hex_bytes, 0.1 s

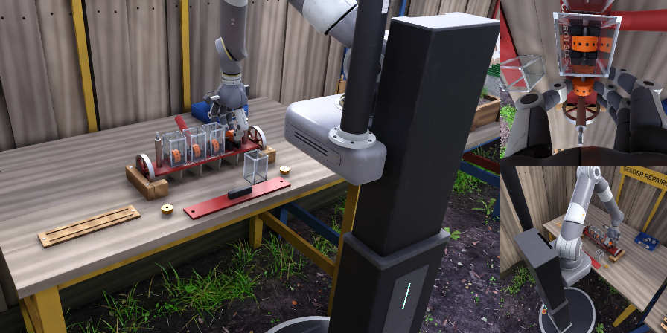R -35 611 1365, 2 100 2, -59 0 81, 34, tips 0 -31 175, 30 39 178, 0 26 178, -30 39 178. Base. Camera 719, 2 47 88, 100 -4 0

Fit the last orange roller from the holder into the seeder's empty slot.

8027FF845800800800E06800800800800800800800800800800800800800800800
